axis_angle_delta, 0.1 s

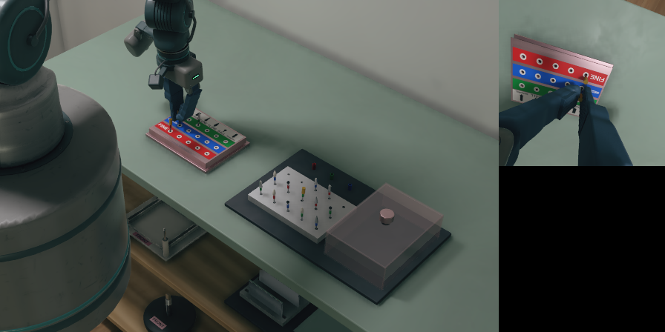R 520 137 49, 5 0 -100, 8 100 0, 5. Camera -487 -834 1081, 60 47 -64, 62 -78 1

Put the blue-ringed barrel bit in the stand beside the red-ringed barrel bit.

position: 0.0 0.0 -0.2; rotation: -0.10 -0.82 0.56 0.1; gripper: 0.0
